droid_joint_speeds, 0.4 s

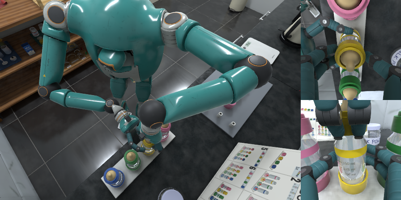R joints 62 24 -74 105 146 35 -8, 443 200 881, 57 82 -8, 82 -57 0, 47, tips 0 -31 145, 12 32 147, -12 33 146. L joints 104 73 -80 114 -82 82 114, 449 206 939, 1 -1 -100, 64 77 -1, 44, tips 0 31 145, 12 -31 147, -12 -30 147. Torso joints 440. Base. Camera 624 222 1536, -51 -6 -86, -17 99 3

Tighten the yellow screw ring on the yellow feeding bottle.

[0.00, 0.00, 0.00, 0.00, 0.00, 0.00, 0.00, 0.75, 0.000, 0.000, 0.000, 0.000, 0.000, 0.000, 0.000, 0.000, 0.000, -0.10, -0.03, 0.14, -0.02, -0.03, 0.08, -2.18, 0.77, 0.000, 0.009, 0.006, 0.000, -0.005, 0.003, 0.000, -0.005, 0.003, -0.001, 0.000, 0.000, 0.000]
